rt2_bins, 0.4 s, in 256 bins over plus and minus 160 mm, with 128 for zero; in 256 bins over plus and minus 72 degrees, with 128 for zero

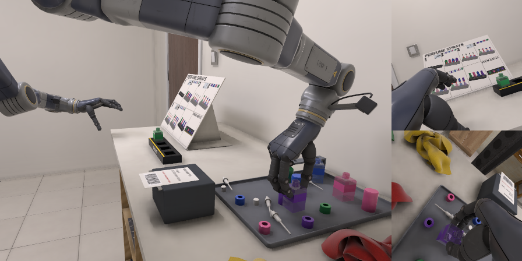R 294 -566 904, 11 -12 -99, -70 70 -16, 28, tips 15 26 124, 24 68 125, 6 69 125, -10 41 57, -22 41 51. L 604 197 929, 16 -73 -66, -57 48 -66, 96, tips 15 12 123, 21 -106 124, 4 -106 125, -13 -107 122, -28 -104 102. Base. Camera -263 -584 1149, 89 39 -24, 41 -91 1

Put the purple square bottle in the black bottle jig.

0 144 163 170 128 128 128 224 129 139 124 128 123 126 127 123 126 128 129 127 128 129 127 128 128 128 128 128 128 0 128 128 128 128 128 128 128 128 128 128 128 128 128 128 128 128 128 128
